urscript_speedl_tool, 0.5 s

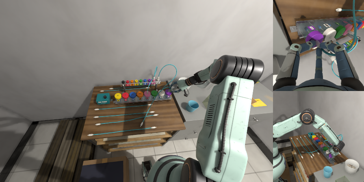R 301 630 542, -58 79 19, -74 -61 27, 11, tips 0 -18 148, 9 7 144, -9 7 143. Base. Head -6 50. Camera 1552, 0 76 64, 100 0 0

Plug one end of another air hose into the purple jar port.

speedl(in_tool([0.000, -0.002, -0.007, 0.00, 0.00, 0.00]), a=5)
rq_move(255)
set_thumb([0.000, 0.002, 0.000])
set_index([0.000, 0.000, 0.000])
set_middle([0.000, 0.000, 0.000])
set_base([0.000, 0.000, 0.000])
set_head([0.00, 0.00])
